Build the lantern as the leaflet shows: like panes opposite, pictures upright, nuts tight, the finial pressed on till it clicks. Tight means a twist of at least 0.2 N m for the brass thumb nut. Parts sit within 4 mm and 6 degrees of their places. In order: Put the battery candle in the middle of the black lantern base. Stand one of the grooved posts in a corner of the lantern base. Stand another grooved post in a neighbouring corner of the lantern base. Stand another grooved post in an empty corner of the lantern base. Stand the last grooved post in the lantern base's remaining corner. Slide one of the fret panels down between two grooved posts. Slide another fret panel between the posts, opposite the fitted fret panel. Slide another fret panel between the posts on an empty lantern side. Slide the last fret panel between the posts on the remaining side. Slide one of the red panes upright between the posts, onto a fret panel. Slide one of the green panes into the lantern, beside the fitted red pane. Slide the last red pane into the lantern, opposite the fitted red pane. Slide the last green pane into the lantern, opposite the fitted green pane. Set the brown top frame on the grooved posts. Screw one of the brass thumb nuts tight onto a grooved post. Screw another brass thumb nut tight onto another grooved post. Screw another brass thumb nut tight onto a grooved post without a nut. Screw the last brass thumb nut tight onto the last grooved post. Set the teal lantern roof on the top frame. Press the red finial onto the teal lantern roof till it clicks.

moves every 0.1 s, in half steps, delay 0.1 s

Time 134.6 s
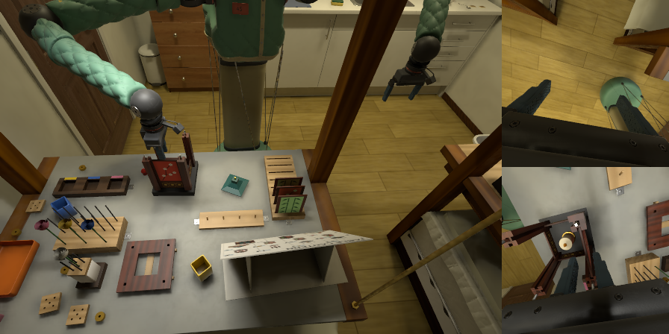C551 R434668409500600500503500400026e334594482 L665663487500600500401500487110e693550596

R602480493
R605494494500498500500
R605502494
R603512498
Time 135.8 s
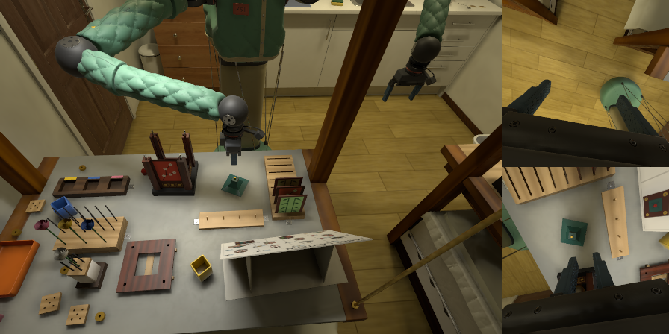C551 R500675405499600500505500400026e382603442 L665663487500600500401500487110e693549597

R599524496
R600524494499498498500
R602524496
R603524495
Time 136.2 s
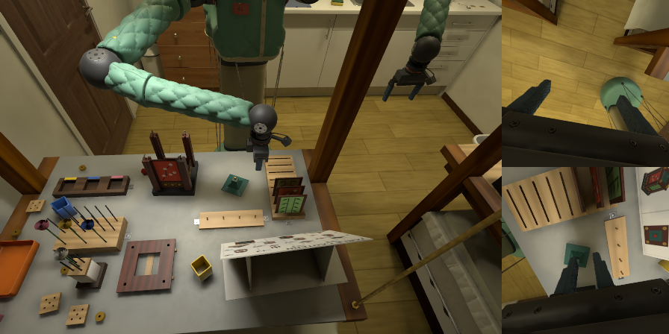C551 R521681404500600500506500400026e402607435 L665663487500600500401500487110e693549597

R597526494
R592528496500498500500
R569526497
R546522500
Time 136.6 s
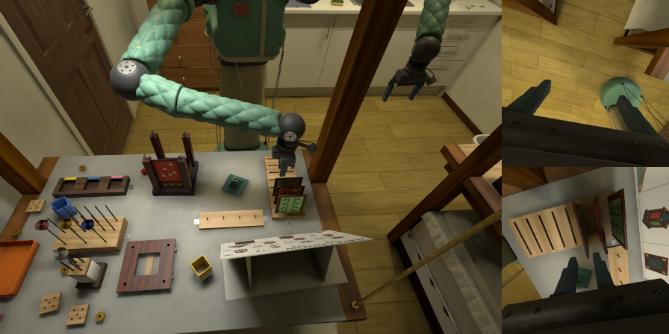C551 R542687403499600501507501400026e421612431 L665663487500600500401500487110e693549597

R520512499
hold
R496496501499500498500
hold
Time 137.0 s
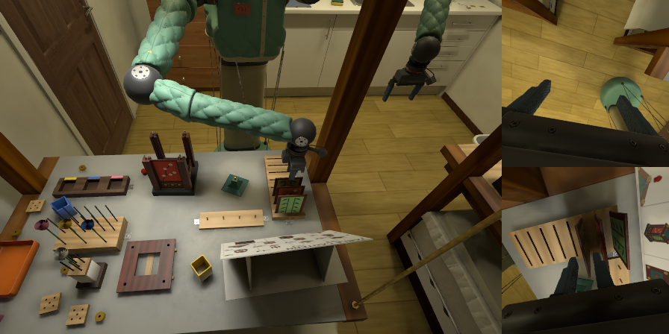C551 R546690403499600500507500400026e424613431 L665663487500600500401500487110e693549597

R498500501
R501518502
R498536501
R497544502499500498500
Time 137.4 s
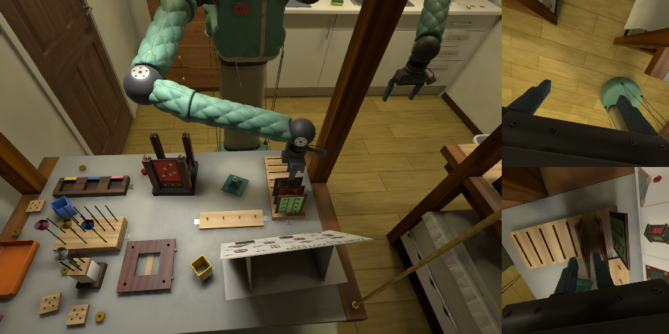C551 R547692403500600500507500400026e425615431 L665663487500600500401500487110e693549597

R497540502
R497526502
hold
hold
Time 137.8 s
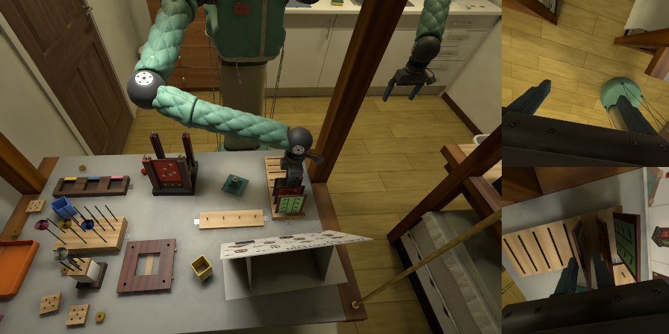C551 R546700403500600500507500400026e425619432 L665663487500600500401500487110e693549597

R497496502
R497496502500500500474
hold
hold
hold
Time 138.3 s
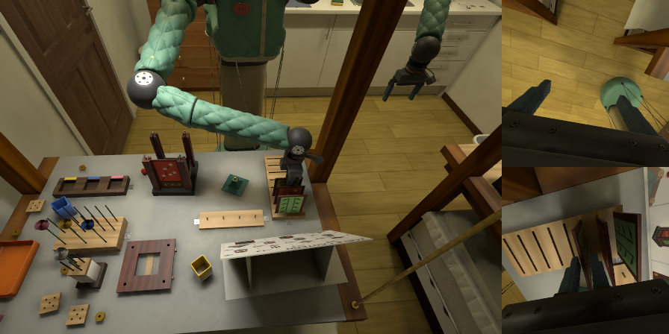C551 R546700403500600500507500400004e425619432 L665663487500600500401500487110e693549597

hold
hold
R498478501
R498454501
R497422502e505462491
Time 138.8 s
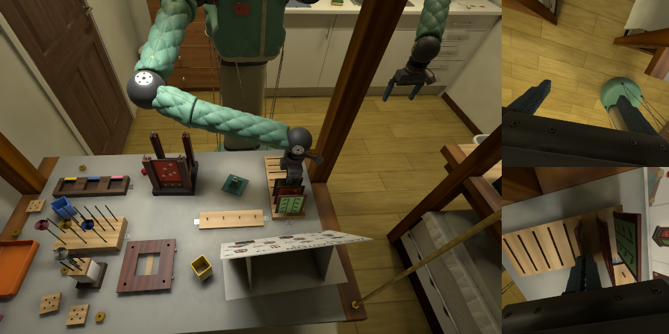C551 R546697403500600500507500400004e424617431 L665663487500600500401500487110e693549597

R491404505500502500500e500454490
R468398508500514500500e473452496
R443408515500526500500
R421426519500534500500
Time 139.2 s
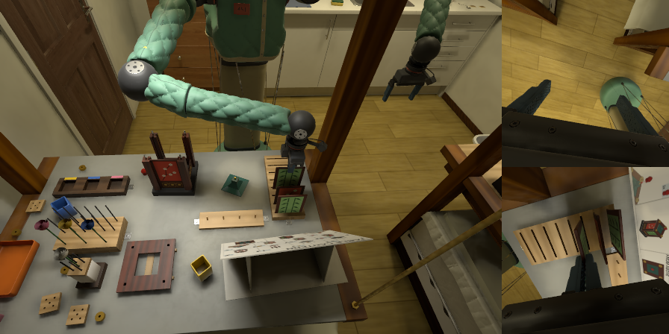C551 R542678404500600499500499400004e416606431 L665663487500600500401500487110e693549597

R408436522502540499500
R399444524503546500500
R399450524501546502500
R400450526501546502500
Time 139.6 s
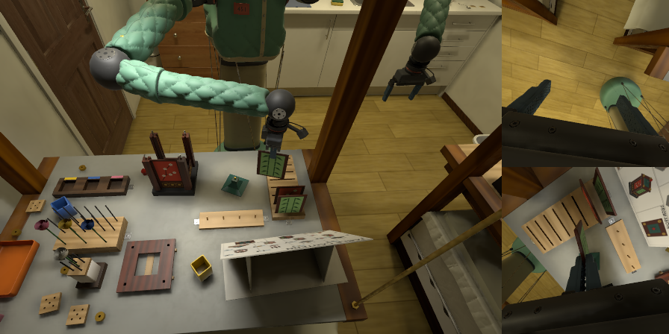C551 R523666408501600500471500404004e397601436 L665662487500600500401500487110e693549597

R397448525500546500500
R397452525500546500500e416476539
R397452525501546502500
R397450525503546500500
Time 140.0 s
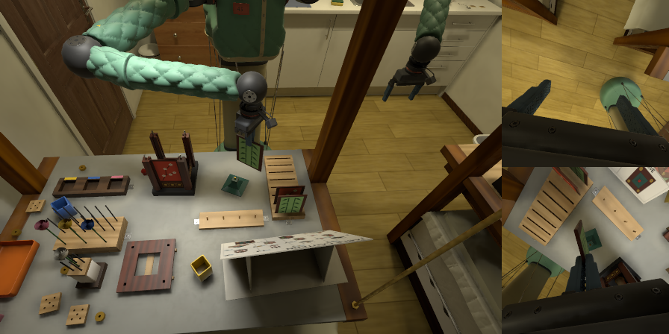C551 R502655413500600499441499419004e376596445 L665663487500600500401500487110e693549597

R397450525502546499500
R399452524500546500500
R397452525501548502500
R400454526501546502500e429478559
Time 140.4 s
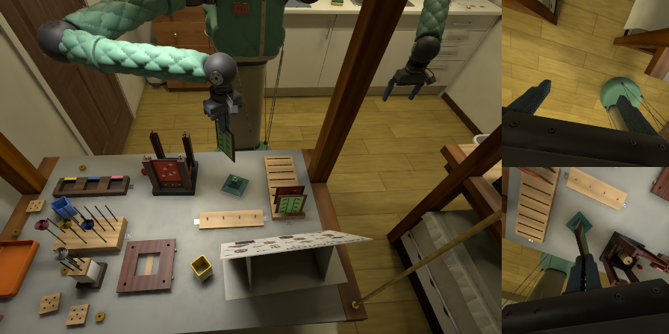C551 R481645417500600499417500444004e358592457 L665663487500600500401500487110e693549597

R395452525500546500500e425474567
R395460525500546500500e429480572
R393476526503548500500e430492576
R401502523502546499500
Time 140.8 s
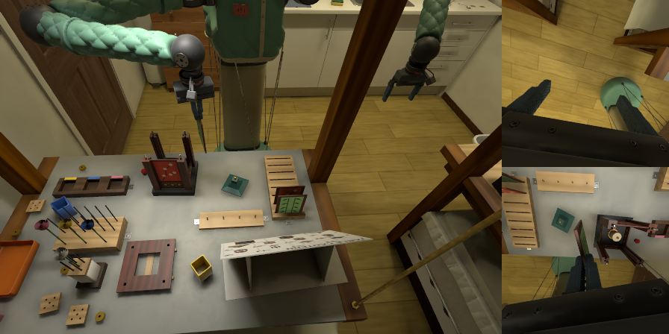C551 R459637422500600499403500475004e341587474 L665662487500600500401500487110e693549597

R418538522500538500500
R453548512501522502500
R481548505501508502500
R496532501
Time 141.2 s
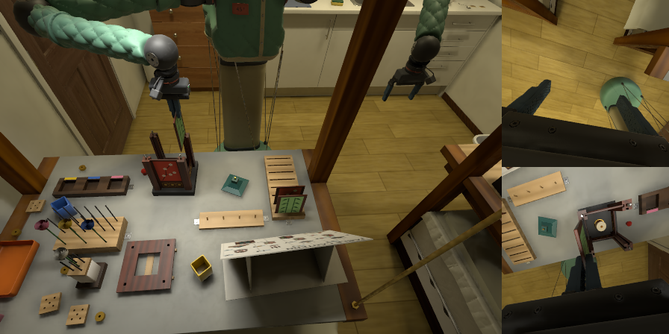C551 R445644425500600500400500497004e333591483 L665662487500600500401500487110e693550597

hold
hold
hold
hold
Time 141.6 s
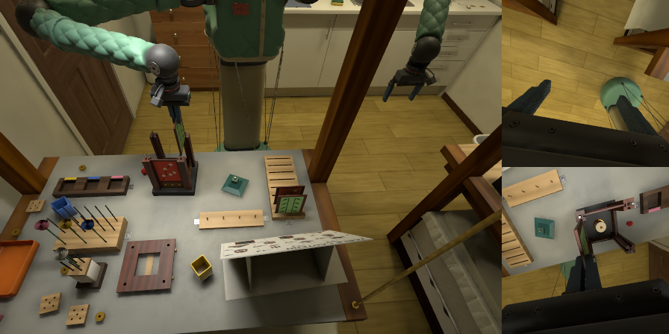C551 R445647425500600500400500497004e333591484 L665663487500600500401500487110e693550597

hold
R497504500
R498508501
R497510502
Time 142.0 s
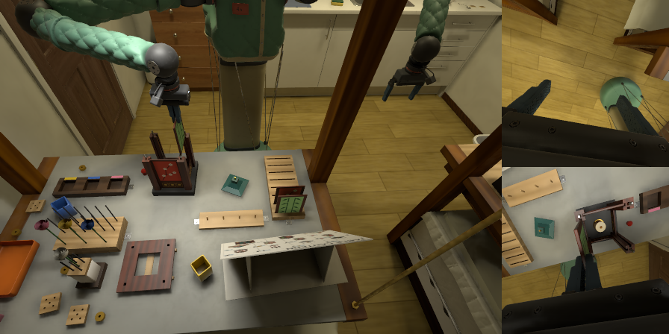C551 R445648425500600500400500497004e333592484 L665663487500600500401500487110e693550597

R497508502
R497510502
R497510502
hold
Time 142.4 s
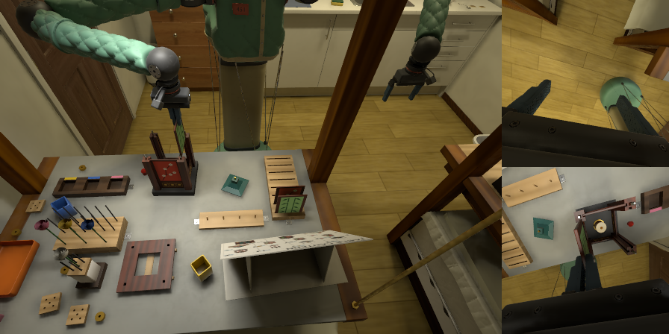C551 R445650425500600500400500497004e333592484 L665663487500600500401500487110e693550597

hold
hold
R498516501
R498538501
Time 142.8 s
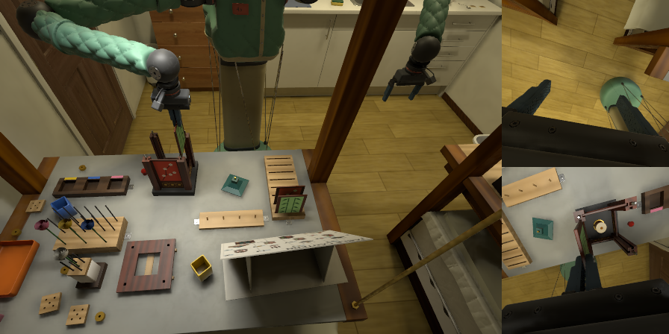C551 R445651425500600500400500497004e333593484 L665663487500600500401500487110e693550597

R497562502e505516493
R497576502
R497584502
R498586504
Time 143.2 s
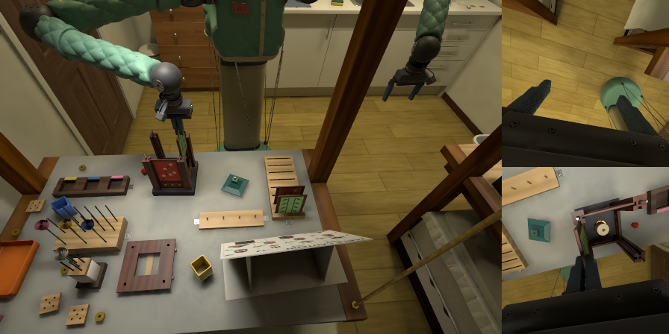C551 R445665425500600501400500497004e334598483 L665663487500600500401500487110e693550596

R500572503
R498556501
R498542501
R497532502
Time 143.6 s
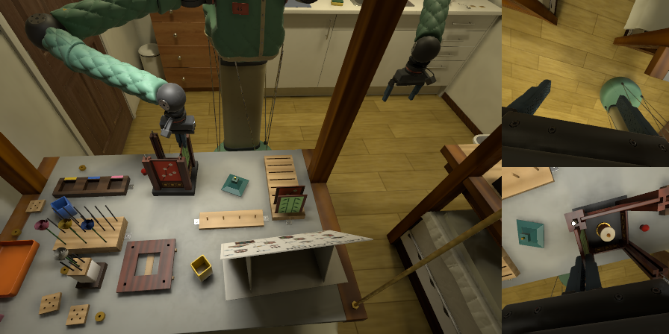C551 R445680425500600500400500497004e335603483 L665663487500600500401500487110e693550596

R497516502
hold
hold
R498498501500500500516
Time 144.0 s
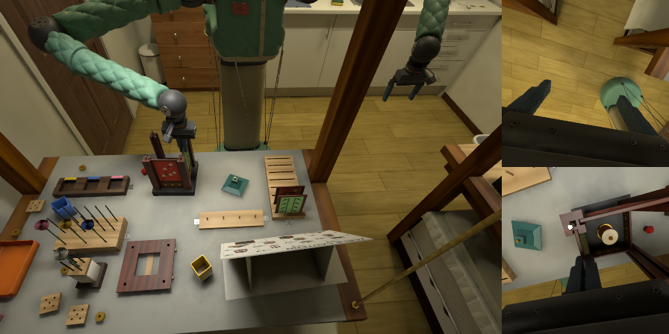C551 R445683425500600500400500497004e335604483 L665663487500600500401500487110e693550596

hold
hold
hold
hold
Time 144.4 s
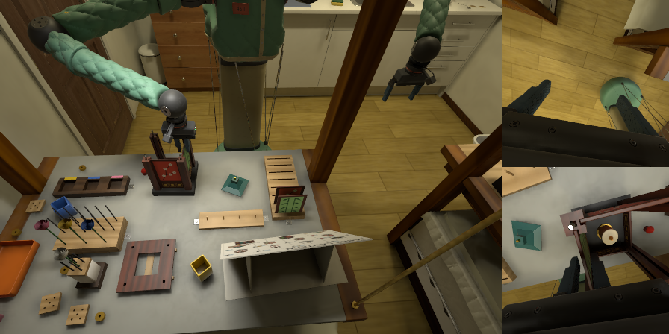C551 R445683425500600500400500497020e335604483 L665663487500600500401500487110e693550596

hold
hold
hold
R497476502500500500506
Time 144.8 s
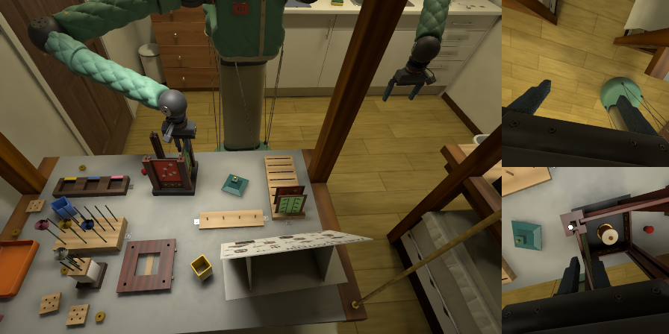C551 R445683425500600500400500497020e335604483 L665663487500600500401500487110e693550596

R500450503e502482493
R507422499499496498500e504470489
R521412494499490498500e513470477
R552430485500476500500
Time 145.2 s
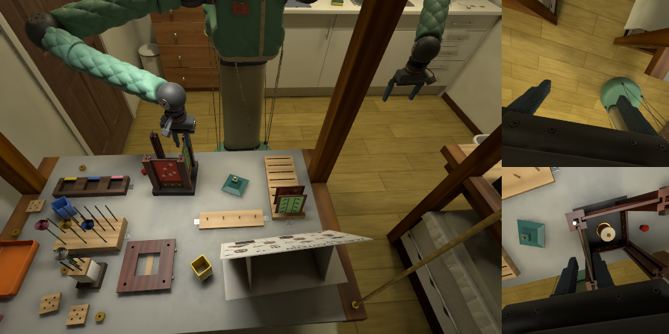C551 R446672425500600500400500496026e335598482 L665663487500600500401500487110e693550597

R581462474500462500500
R598490469500454500500
R601506466500454500500
R600516469500454500500e587512416
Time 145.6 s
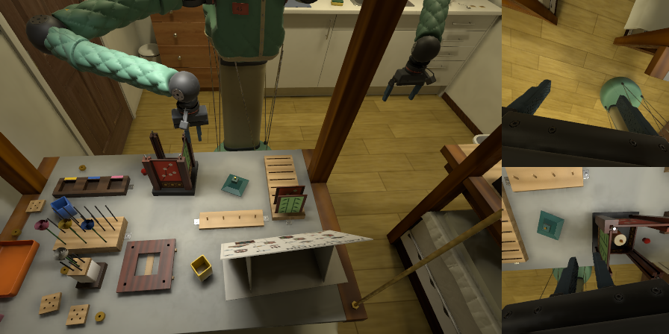C551 R464665419500600500405500468026e350600465 L665663487500600500401500487110e693550596

R597520471500454500500
R597522471500454500500
R599526470499454498500
R598526469499454498500
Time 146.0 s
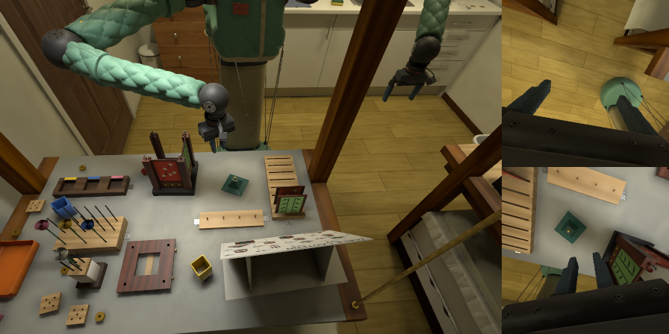C551 R485670412499600501421500439026e368603451 L665663487500600500401500487110e693549597

R599526467499452498500e602514439
R598524469499454498500
R596522470499456498500
R596522470499456498500
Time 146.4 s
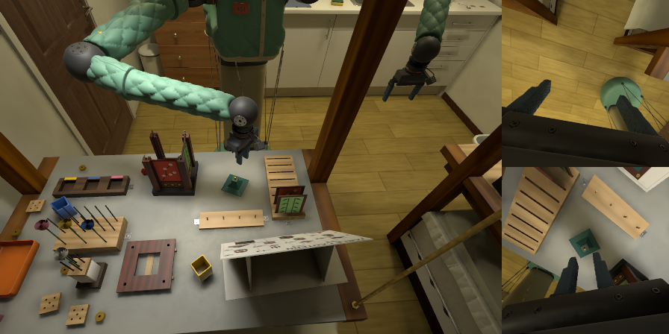C551 R507676406500600501446500416026e388605440 L665663487500600500401500487110e693549597

R599522470497454500500
R596524470497454500500
R598526469499454498500
R596526470499454498500
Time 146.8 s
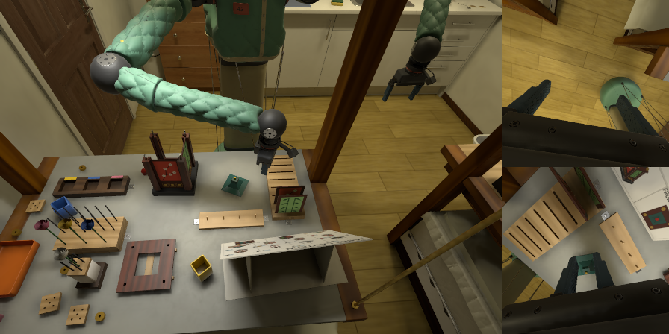C551 R528682399500600500476500403026e409608433 L665663487500600500401500487110e693549597

R592528471499456498500
R571528477500466500500
R546524487500478500500
R519512495499490498500
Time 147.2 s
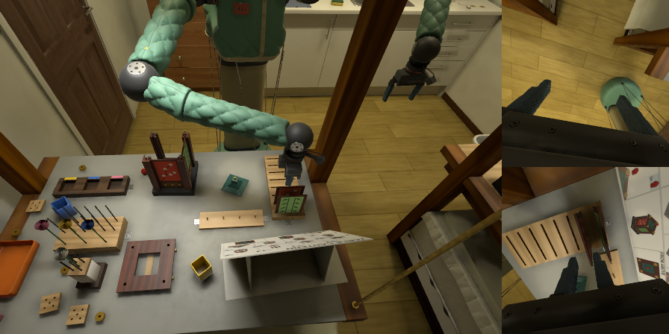C551 R545688393499600501504501400026e426611430 L665663487500600500401500487110e693549597

hold
hold
hold
R500518500
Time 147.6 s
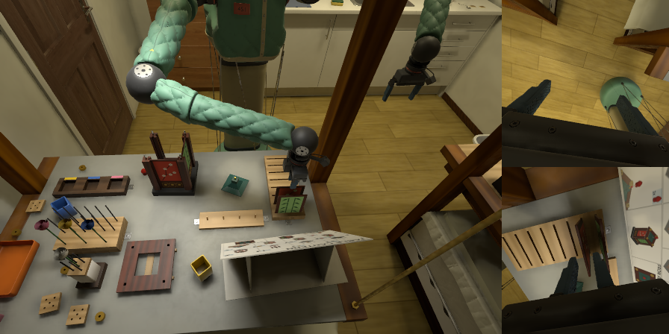C551 R547689393500600500507500400026e427612430 L665662487500600500401500487110e693549597

R500538500
R498546501
R498540501
R497526502
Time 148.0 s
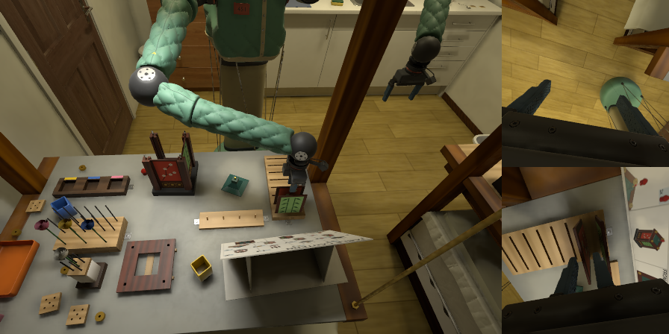C551 R547697393500600500507500400026e429616431 L665663487500600500401500487110e693549597

hold
hold
hold
R498496501498500501474
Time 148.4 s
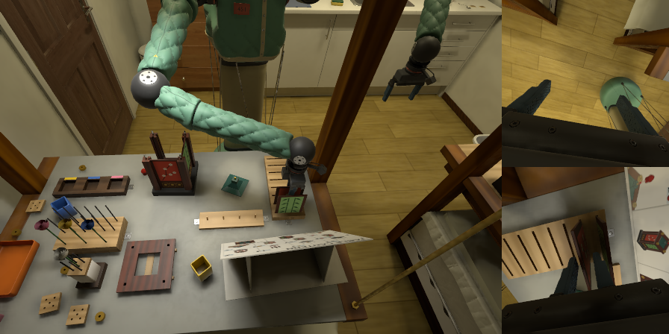C551 R547700393500600500507500400026e429617431 L665663487500600500401500487110e693549597

hold
hold
hold
hold
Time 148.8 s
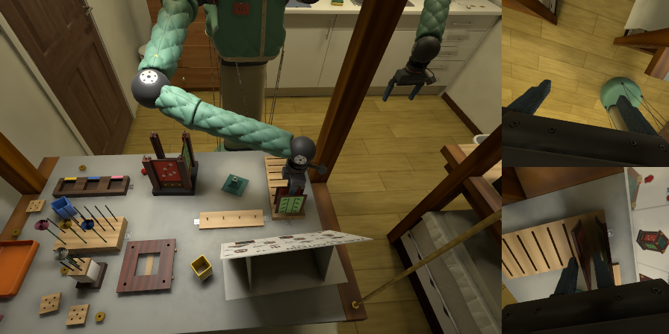C551 R547700393499600500507500400026e429617431 L665663487500600500401500487110e693549597

hold
hold
hold
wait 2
R497478502
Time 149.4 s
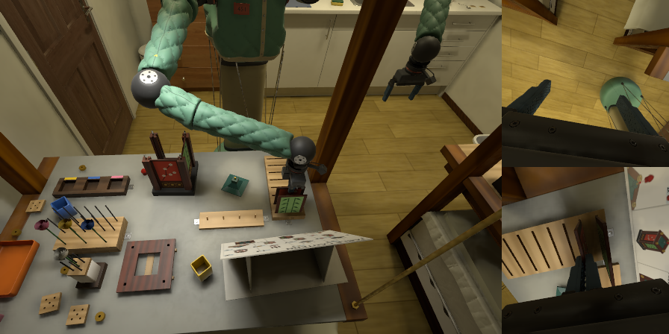C551 R547700393499600500507500400004e429617431 L665663487500600500401500487110e693549597

R497454502
R497424502e504462492
R494406505
R473398514
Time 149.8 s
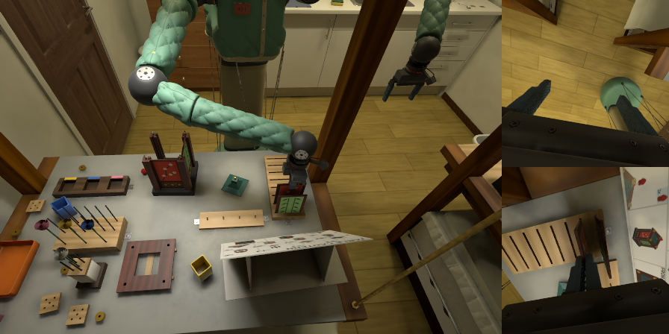C551 R547689393500600499507499400004e427609429 L665663487500600500401500487110e693549597

R447408524
R424420530
R412432537502500499500
R406444539
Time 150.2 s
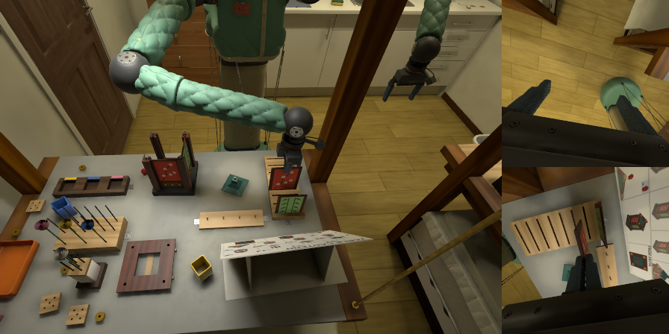C551 R535671398500600499507499400004e410600431 L665663487500600500401500487110e693549597

R404450540
R406450542501502502500
R406448542
R406450542e419472533
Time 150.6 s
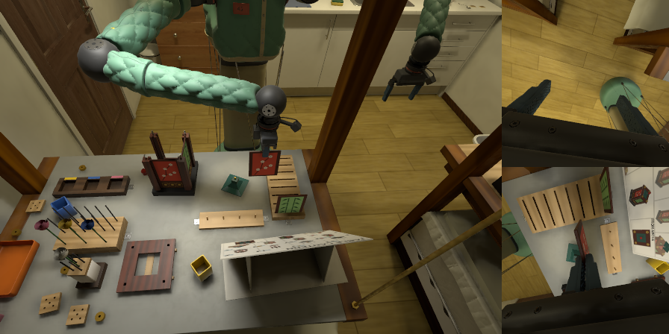C551 R516660406500600499506499400004e390595438 L665663487500600500401500487110e693549597

R404450540502502499500
R403448541
R403450541
R404450540501502502500
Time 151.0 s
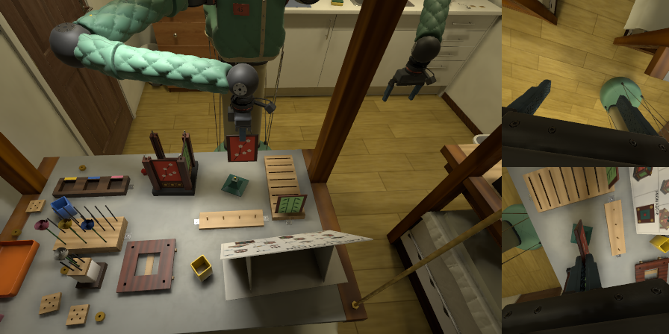C551 R496650414501600499505499400004e371590448 L665663487500600500401500487110e693549597

R404450540
R403452541e422478559
R400456541e423476567
R397464544
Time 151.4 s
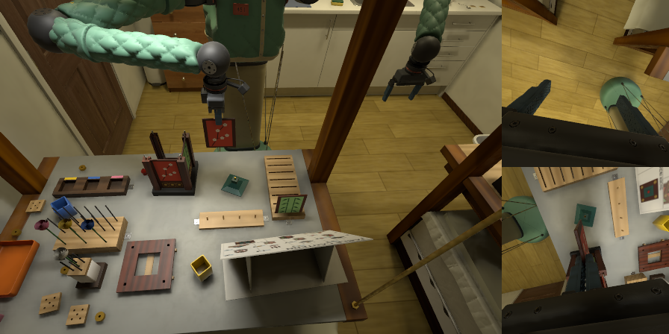C551 R476640422500600499505499400004e353584461 L665663487500600500401500487110e693549597

R395478545
R394486543500502500500
R392494545
R395502545501502502500
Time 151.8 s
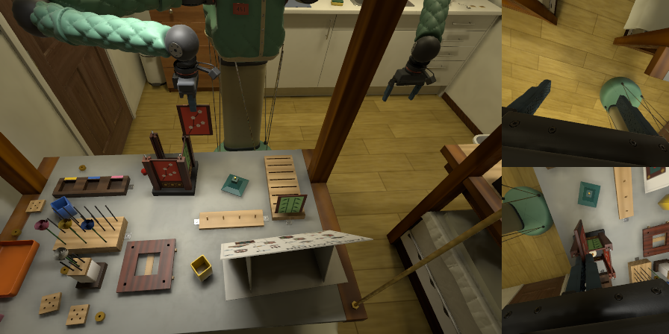C551 R455636430500600499504499400004e335584481 L665663487500600500401500487110e693550597

R400508544e441500593
R407522541
R419536533500502500500
R445548524
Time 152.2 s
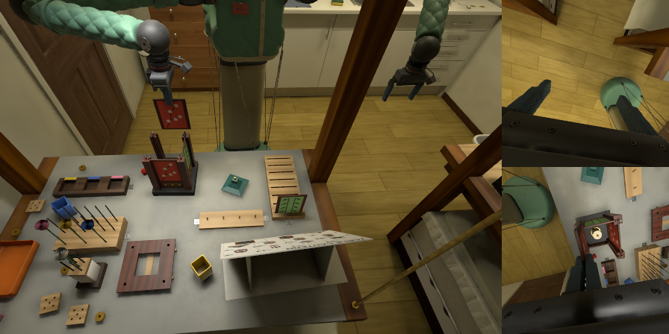C551 R435639439500600500503500400004e322586501 L665663487500600500401500487110e693550596

R473546511
R492528503
hold
hold
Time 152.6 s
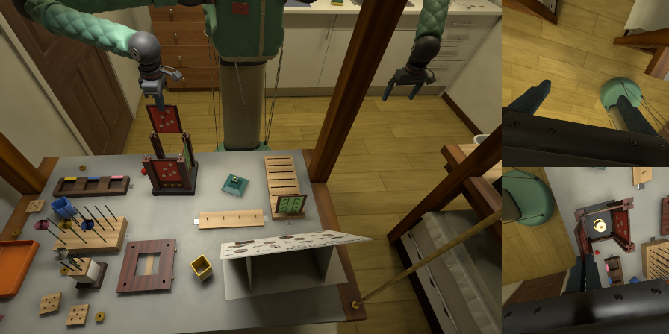C551 R429647440500600500502500400004e321588505 L665663487500600500401500487110e693550596

hold
hold
hold
R497502502
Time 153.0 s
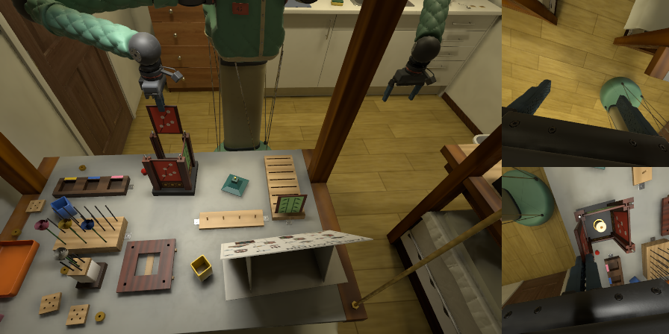C551 R429647441500600500502500400004e321587505 L665663487500600500401500487110e693550596

R498508501
R498510501
R498510501
R497510502
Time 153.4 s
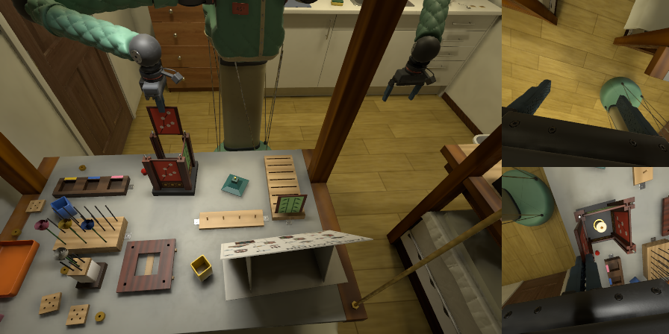C551 R429649440500600500502500400004e321588505 L665663487500600500401500487110e693550596

R498510504
hold
hold
hold
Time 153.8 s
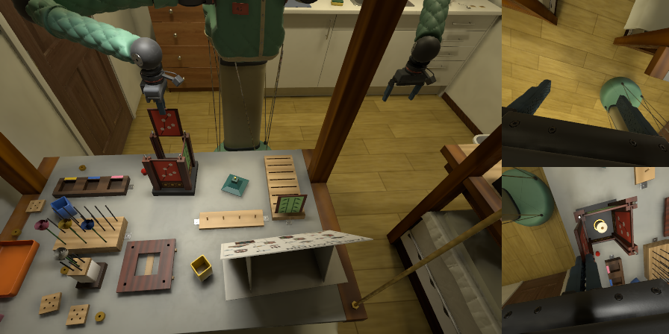C551 R429651441500600500502500400004e321589505 L665663487500600500401500487110e693550596

R498516501
R498538501
R498564501
R497578502e507518487
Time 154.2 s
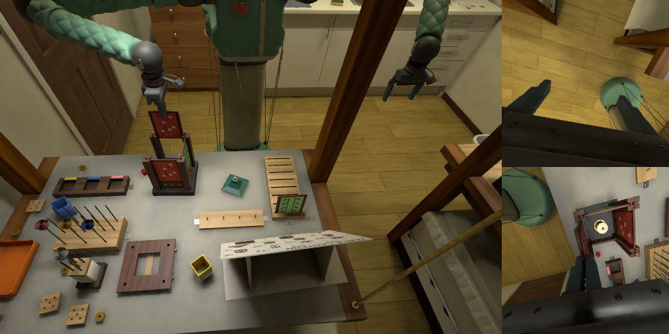C551 R430656441500600500502500400004e321591504 L665663487500600500401500487110e693550596

R497584502e509520485
R497584502e511518481
R498574501e509520483
R498560501
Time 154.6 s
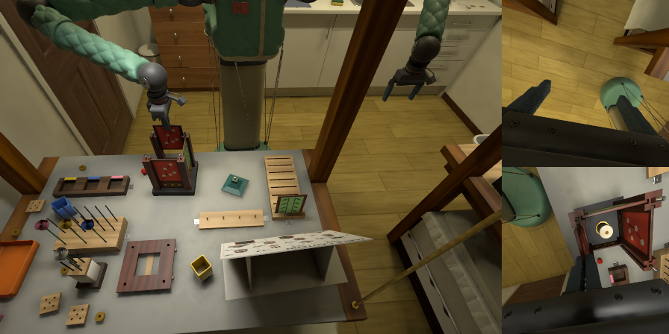C551 R429674441500600500502500400004e322595502 L665663487500600500401500487110e693551596

R497542502
R498534504
R498516501
hold
